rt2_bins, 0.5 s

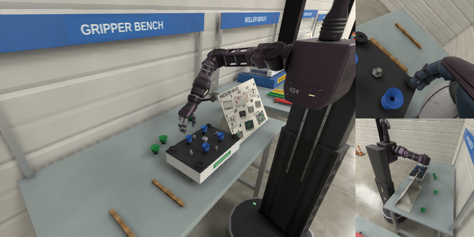R 432 -288 192, 0 0 -100, 96 26 0, 56, tips 12 6 105, 20 74 106, 5 74 106, -8 34 56, -18 33 50. Base. Camera 847 323 635, -45 -76 -47, -85 52 -3

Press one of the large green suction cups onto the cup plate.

0 95 77 126 128 129 55 36 128 128 128 128 128 128 128 128 128 128 128 128 128 128 128 128 128 128
